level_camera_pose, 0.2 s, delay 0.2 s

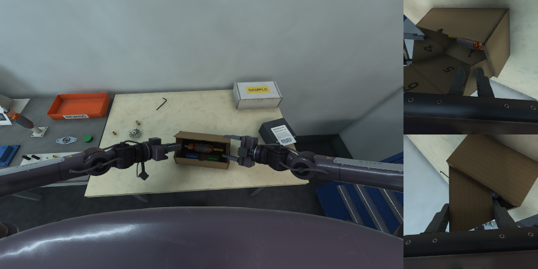R 104 601 315, -74 48 47, -8 63 -77, 70. L -108 597 313, 70 55 46, -71 48 52, 19. Base. Head 0 58. Camera 1503, 0 85 53, 100 0 0
R526650329426548547492563423070 L473649328570555546429548552019 B500500500 E500500

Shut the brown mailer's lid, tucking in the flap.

R526650329426548547492563423067 L466641326571559538432542560073 E499500
